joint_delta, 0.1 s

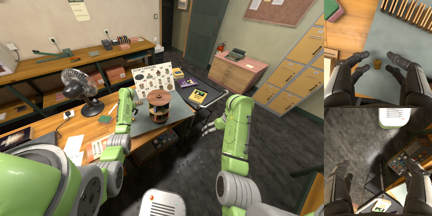R joints 7 -25 96 46 109 161 12, 469 -247 217, 0 0 -100, 0 100 0, 126, tips 18 -74 147, 18 74 147, -18 74 147, -18 -74 147. L joints 14 21 29 57 131 122 -95, 609 360 99, 11 15 -98, 79 -61 0, 39, tips 18 27 147, 18 -27 147, -18 -28 146, -18 27 146. Torso joints 847. Base. Head 10 48. Camera 112 14 792, 66 12 -75, 17 -98 0

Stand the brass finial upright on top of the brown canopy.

R501497503500499501499500 L526571478416528548458499t500500500i500500500m500500500r500500500 B500500500
